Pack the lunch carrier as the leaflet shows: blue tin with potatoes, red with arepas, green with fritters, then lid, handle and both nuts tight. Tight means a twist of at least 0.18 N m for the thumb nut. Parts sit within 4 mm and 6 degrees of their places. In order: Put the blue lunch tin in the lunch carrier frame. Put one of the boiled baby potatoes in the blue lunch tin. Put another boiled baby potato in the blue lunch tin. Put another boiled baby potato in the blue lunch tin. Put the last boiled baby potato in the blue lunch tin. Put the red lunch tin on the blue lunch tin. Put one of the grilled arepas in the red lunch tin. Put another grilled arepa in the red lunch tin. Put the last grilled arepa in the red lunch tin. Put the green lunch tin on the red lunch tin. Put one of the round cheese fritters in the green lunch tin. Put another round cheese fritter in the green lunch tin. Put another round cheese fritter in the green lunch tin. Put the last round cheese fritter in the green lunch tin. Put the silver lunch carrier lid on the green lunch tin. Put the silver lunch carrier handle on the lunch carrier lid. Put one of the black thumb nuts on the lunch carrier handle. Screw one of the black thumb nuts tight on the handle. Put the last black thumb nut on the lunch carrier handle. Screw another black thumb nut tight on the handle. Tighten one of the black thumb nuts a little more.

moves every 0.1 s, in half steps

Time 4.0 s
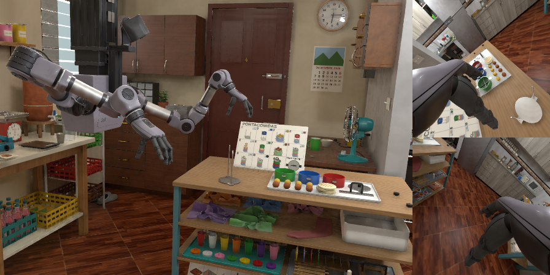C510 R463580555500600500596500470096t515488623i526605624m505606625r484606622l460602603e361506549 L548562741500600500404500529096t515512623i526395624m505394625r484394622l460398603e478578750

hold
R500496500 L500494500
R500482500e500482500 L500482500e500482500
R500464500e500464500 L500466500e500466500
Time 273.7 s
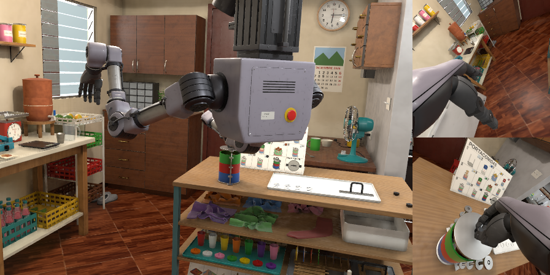C510 R538600727505600502571495570006t515536624i521558625m505555625r488543555l472540551e551580638 L389542638500600500547500411096t515512623i526395624m505394625r484394622l460398603e432558582

R499524502
R500528500
R501520498
R501520498
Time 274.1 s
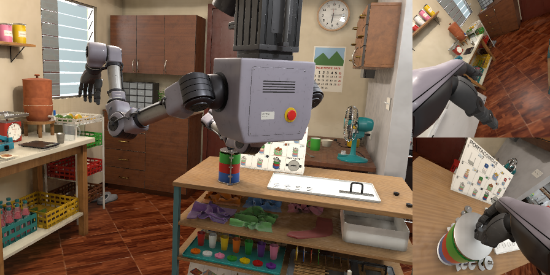C510 R538603727505600503571494570005t515536624i521558625m505555625r488543555l472540551e551580637 L389542638500600500547500411096t515512623i526395624m505394625r484394622l460398603e432558582

hold
Rt504531485i499483493
hold
R501518498
R501512498
R501504498
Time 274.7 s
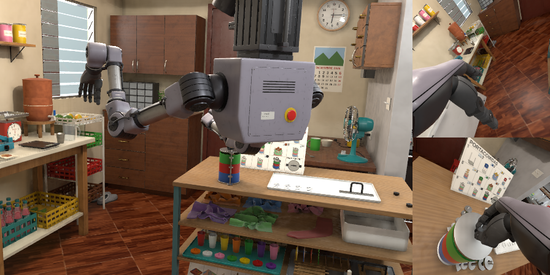C510 R538603727505600503571494570005t515536624i521558625m505555625r488543555l472540551e551580637 L389542638500600500547500411096t515512623i526395624m505394625r484394622l460398603e432558582

R501496498
R500490500
hold
hold
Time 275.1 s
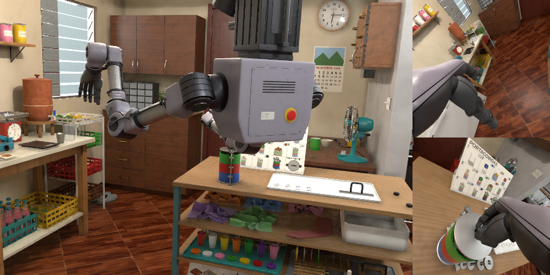C510 R538602727505600502571495570005t515536623i521559625m505556625r488543555l472540551e551580638 L389542638500600500547500411096t515512623i526395624m505394625r484394622l460398603e432558583

hold
R500498500
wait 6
R501500498499500502500
hold
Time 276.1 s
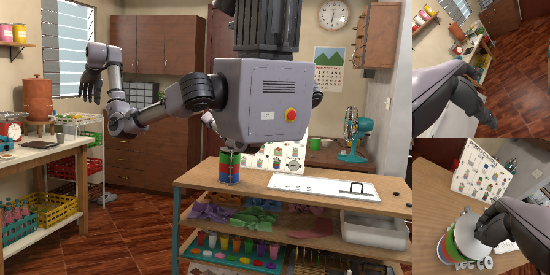C510 R538602727505600502571495570005t515536623i521559625m505556625r488543555l472540551e551580638 L389542638500600500547500411096t515512623i526395624m505394625r484394622l460398603e432558582

R500498500
hold
hold
R500516500
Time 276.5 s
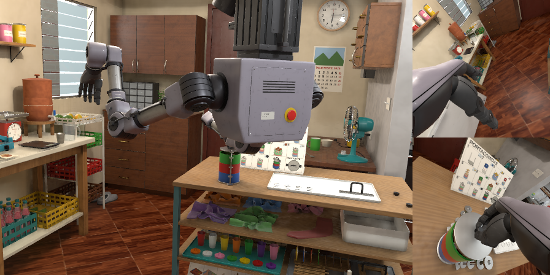C510 R538602727505600502571495570005t515536623i521559625m505556625r488543555l472540551e551580638 L389542638500600500547500411096t515512623i526395624m505394625r484394622l460398603e432558582

R500530500
R501524498
R500508500
hold
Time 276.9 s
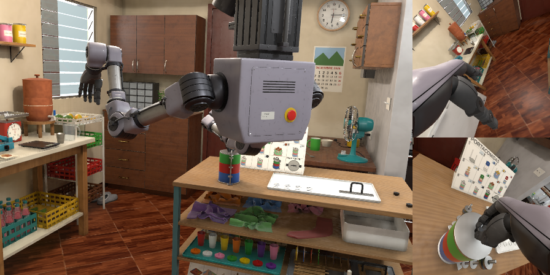C510 R538606727505600502571495570005t515536623i521559625m505555625r488543555l472540551e552581637 L389542638500600500547500411096t515512623i526395624m505394625r484394622l460398603e432558582

hold
Rt503523491i499486495m500488494
Rt501508497i500495498m500496498
Rt500499500i500501500m500501500
hold
Rm500501500
Rt500499500i500501500
Rt500497500i500503500m500503500
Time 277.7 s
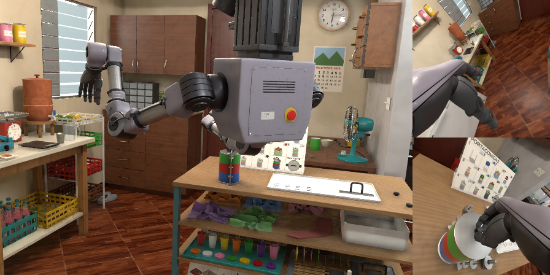C510 R538606727505600502571495570010t515534624i522561626m505558626r488543555l472540551e552581637 L389542638500600500547500411096t515512623i526395624m505394625r484394622l460398603e432558582

Rt500493500i501506499m500509499r500499503l500499502
Rt500491500i501506499m500511499r500497506l500499504
Rt500491501i500503500m500507500r500497507l500499504
R500498500t500493501m500501501r500499506l500499505
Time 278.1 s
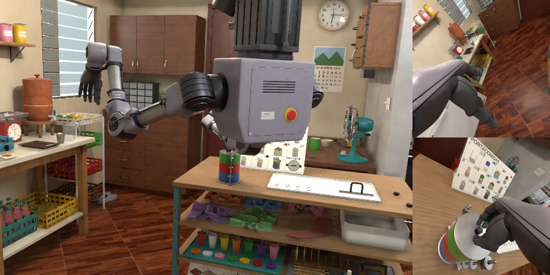C510 R538606727505600502571495570026t515526624i522567625m505568625r489540562l473539555e552581637 L389542638500600500547500411096t515512623i526395624m505394625r484394622l460398603e432558582

R500478500t500495501r500500505
R500458500l500499503
R500452500t500503500l500499502
R500460500t500504500
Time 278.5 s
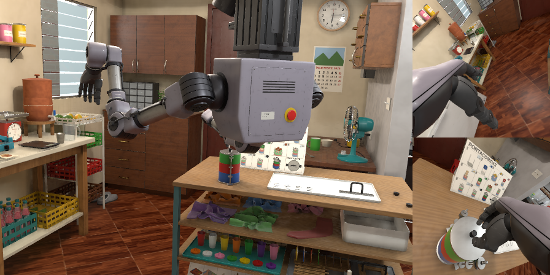C510 R538598727504600502571495571027t515524624i522567625m505567626r489540566l473538559e551579638 L389542638500600500547500411096t515512623i526395624m505394625r484394622l460398603e432558582

R500474500t500504500
hold
hold
hold
B500501499
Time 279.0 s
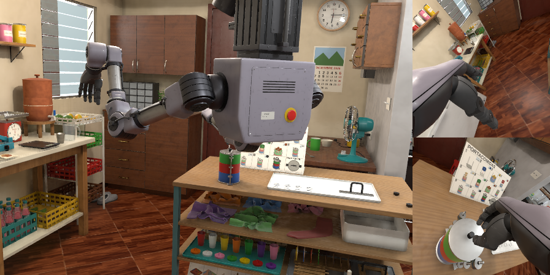C510 R539596727505600502571495570024t515527624i522567625m505567626r489540566l473538559e550578639 L389542638500600500547500411096t515512623i526395624m505394625r484394622l460398603e432558582

B501503491
B503505476
B506509458
B508512444
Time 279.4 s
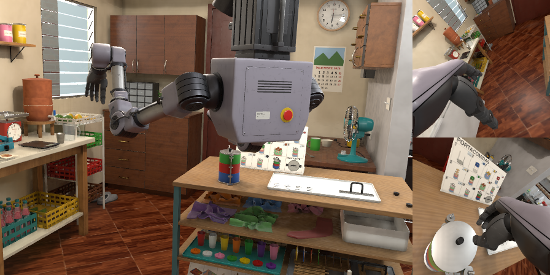C510 R550596727505600502576495564024t515527624i522567625m505566626r489540566l473538559e553578639 L393542652500600500539500408096t515512623i526395624m505394625r484394622l460398603e431558590

B509514434
B509515429
R500500500 B509515430
B509514436
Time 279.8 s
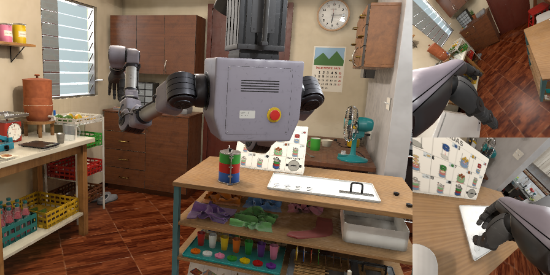C510 R576596725505600501588496548024t515527624i522567625m505566626r489540566l473538559e562578638 L408542682500600500520500402096t515512623i526395624m505394625r484394622l460398603e433558614

B507511449
B505508462
B502504480
hold
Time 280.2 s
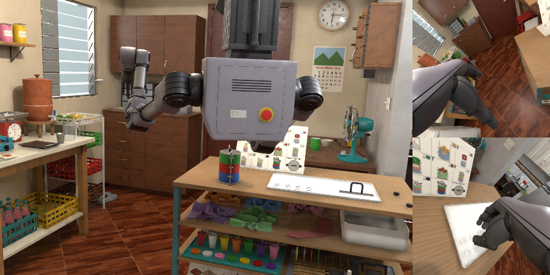C510 R589596722505600500592496539024t515527624i522567625m505567626r489540566l473538559e567578636 L417542696500600500510500401096t515512623i526395624m505394625r484394622l460398603e436558628

hold
hold
hold
R504500498
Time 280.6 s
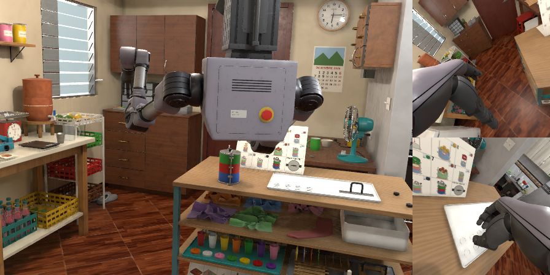C510 R589596722505600500592495540024t515527624i522567625m505566626r489540566l473538559e567578636 L417542695500600500511500401096t515512623i526395624m505394625r484394622l460398603e436558627

R526506494500494500500
R553514486500486500500
R582522479499480502500
R597524475499478502500
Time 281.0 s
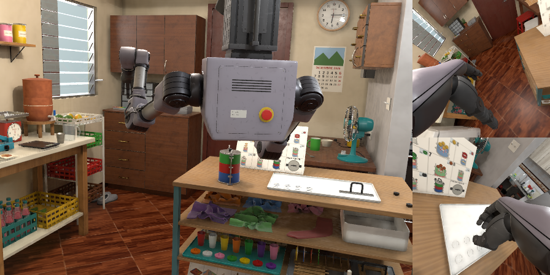C510 R601599719504600500587496549024t515527624i522567625m505566626r489540566l473538559e574584633 L417542695500600500511500401096t515512623i526395624m505394625r484394622l460398603e436558627

R606524473500476500500
R610524471500474500500
R606524473499474502500
R606524473499476502500
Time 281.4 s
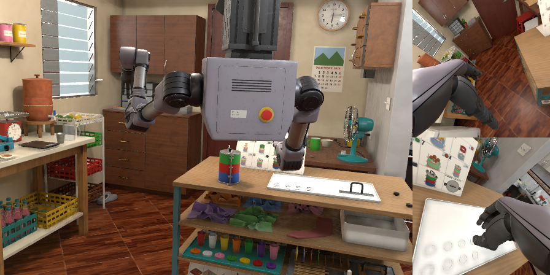C510 R623604713503600500577497564024t515527624i522567625m505566626r489540566l473538559e594593625 L417542695500600500511500401096t515512623i526395624m505394625r484394622l460398603e436558627

R607526471499476502500
R609526473500474500500
R610526471500474500500
R607524471501476503500
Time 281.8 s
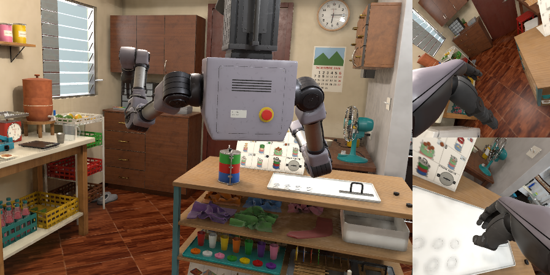C510 R646610707503600500563498577024t515527624i522567625m505566626r489540566l473538559e621595614 L417542695500600500511500401096t515512623i526395624m505394625r484394622l460398603e436558627

R607524471501476503500
R609524473501474503500
R610526471499474502500
R609526473499476502500
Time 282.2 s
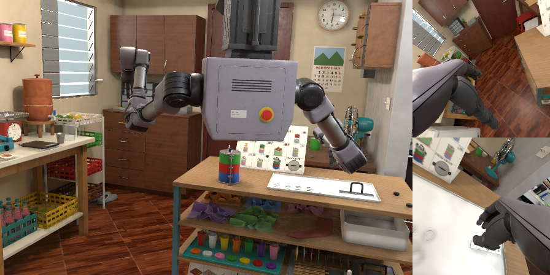C510 R668615701502600500548500588024t515527624i522567625m505566626r489540566l473538559e647585600 L417542695500600500511500401096t515512623i526395624m505394625r484394622l460398603e436558627

R609528473501476503500
R606526473502476501500
R606526473502476501500
R596530476502478501500
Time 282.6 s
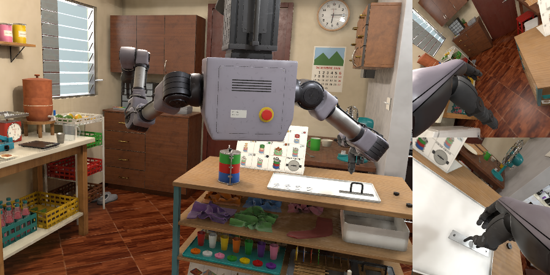C510 R690620695500600500531500595024t515527624i522567625m505566626r489540566l473538559e663570592 L417542695500600500511500401096t515512623i526395624m505394625r484394622l460398603e436558627

R562534484502488501500
R527538492500494500500
R506528499
hold
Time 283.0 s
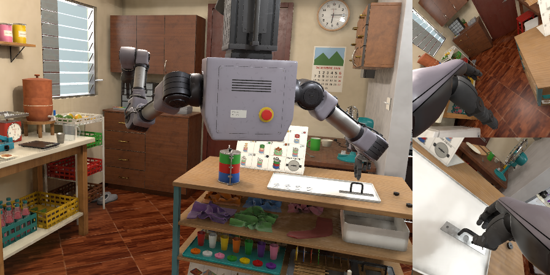C510 R696627694500600500527500596024t515527624i522567625m505566626r489540566l473538559e663570593 L417542695500600500511500401096t515512623i526395624m505394625r484394622l460398603e436558627

hold
hold
hold
hold
R500518500
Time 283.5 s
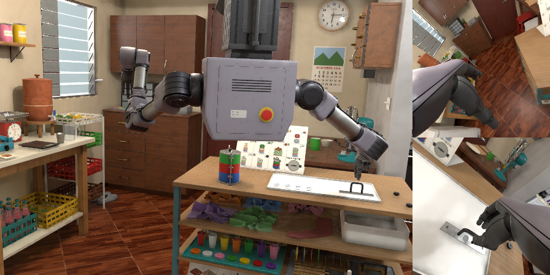C510 R696627694500600500527500596024t515527624i522567625m505566626r489540566l473538559e662570593 L417542695500600500511500401096t515512623i526395624m505394625r484394622l460398603e436558627

R500534500
R498538499
R502528501
R502516501500502500500
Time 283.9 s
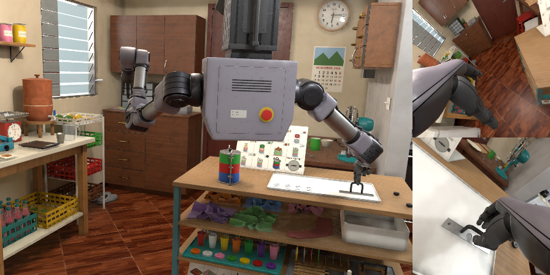C510 R696634694500600500527500596024t515527624i522567625m505566626r489540566l473538559e659574595 L417542695500600500511500401096t515512623i526395624m505394625r484394622l460398603e436558627

R500508500
hold
hold
Rt500502500i500498500m500498500
Rt500505500i499495500m500494500
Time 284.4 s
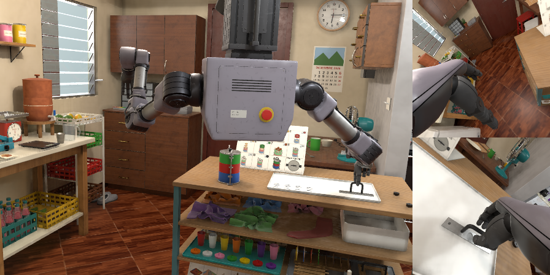C510 R696634694500600500528500596022t515528624i522566625m505565626r489540566l473538559e659575595 L417542695500600500511500401096t515512623i526395624m505394625r484394622l460398603e436558627

Ri499495500
Rt500505500i499494500m500494500
Rt500504500i499494500m500494500
Rt500504500i499494500m500494500
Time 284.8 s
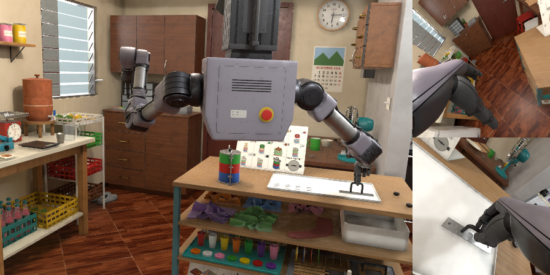C510 R696634694500600500528500596009t515534625i521558626m505558626r489540566l473538559e659575595 L417542695500600500511500401096t515512623i526395624m505394625r484394622l460398603e436558627

Rt500505500i499494500m500494500
Rt500500499m500500499
Rt501513495i499493497m500494496r500500499l500500499
Rt503526489i499488494m500488493r500500497l500500497
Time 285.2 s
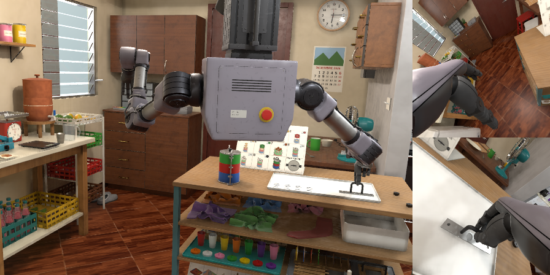C510 R696634694500600500528500596005t515535624i521555626m505556625r489540565l473538559e659575595 L417542695500600500511500401096t515512623i526395624m505394625r484394622l460398603e436558627

R500494500t504534484i499484492m500484492
R497470501500498500500r500500497l500500498
R489446502500496500500m500485492r500500497l500500498
R460438509500486500500l500500498
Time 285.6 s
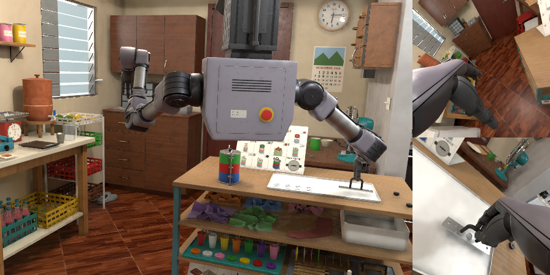C510 R694627694500600500526500597003t515536624i521555625m505555625r489540561l473538556e661572594 L417542695500600500511500401096t515512623i526395624m505394625r484394622l460398603e436558627

R427442515500474500500t505531485r500500497l500500498
R402456520500466500500
R395464522499464502500i499483492r500501497l500501498
R389468524499462502500
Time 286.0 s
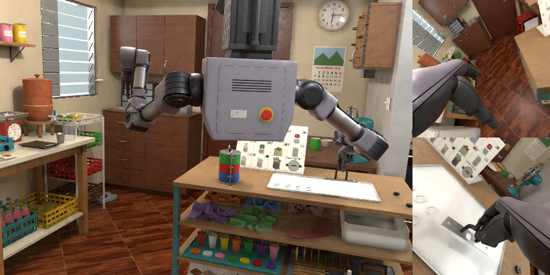C510 R674618698501600500502500600003t515537624i521555625m505555625r488541558l473538553e663570593 L417542695500600500511500401096t515512623i526395624m505394625r484394622l460398603e436558627

R393468521499462502500
R393470521499462502500r500501499l500501498
R391470525502462501500
R392470523502462501500
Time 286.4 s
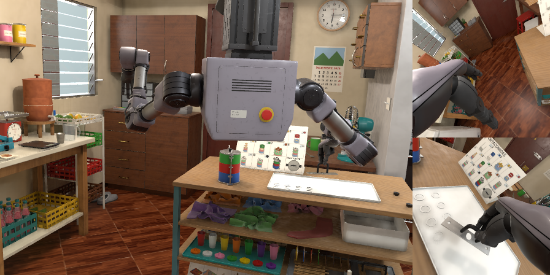C510 R651612703501600500475500597003t515537624i521555625m505555625r488542557l472539551e656576599 L417542695500600500511500401096t515512623i526395624m505394625r484394622l460398603e436558627

R392470523499462502500
R392468523499462502500
R392468523500464500500
R392470523500464500500
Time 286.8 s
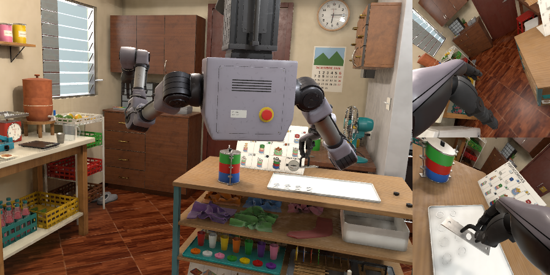C510 R629606708501600500450500587003t515537624i521555625m505555625r488542556l472539551e643584610 L417542695500600500511500401096t515512623i526395624m505394625r484394622l460398603e436558627

R389470524499462502500
R392468523499462502500
R393468521500464500500
R393470521500464500500
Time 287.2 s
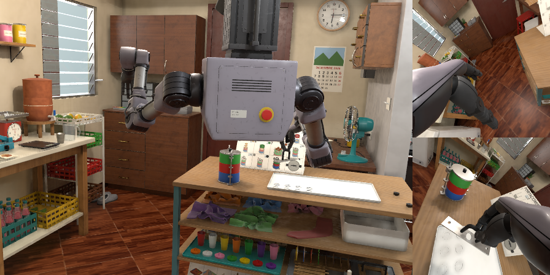C510 R606599713500600501429500570003t515537624i521555625m505555625r488542556l472539551e623587624 L417542695500600500511500401096t515512623i526395624m505394625r484394622l460398603e436558627

R393470521498462499500
R392470523498462499500
R395468522500464500500
R390468522500464500500
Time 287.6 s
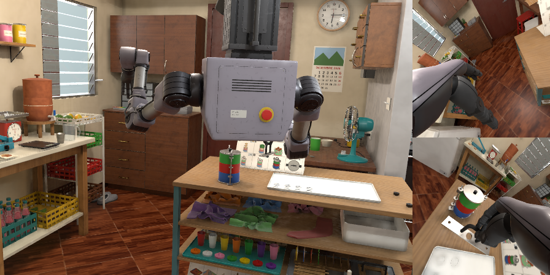C510 R584593717500600500412500548003t515537624i521555625m505555625r488542556l472539551e603583636 L417542695500600500511500401096t515512623i526395624m505394625r484394622l460398603e436558627

R395470522500464500500
R392470523500462500500
R392468523500462500500
R392468523500464500500
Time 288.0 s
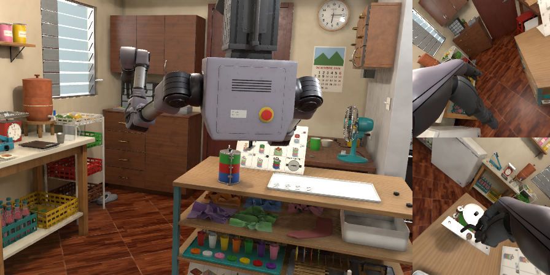C510 R561587722501600500403501522003t515537624i521555625m505555625r488542556l472539551e585572646 L417542695500600500511500401096t515512623i526395624m505394625r484394622l460398603e436558627

R393470521500464500500
R399474520500466500500
R406480520502468501500
R438502513502478501500
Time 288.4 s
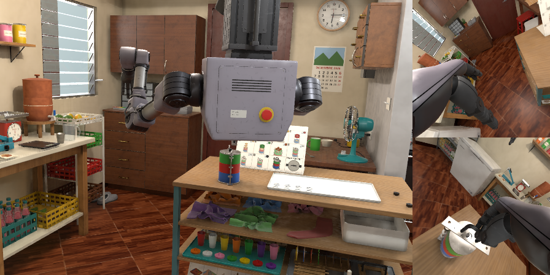C510 R541582727500600500400500498003t515537624i521555625m505555625r488542556l472539551e572554653 L417542695500600500511500401096t515512623i526395624m505394625r484394622l460398603e436558627

R471524504
R493528500500498500500
hold
hold
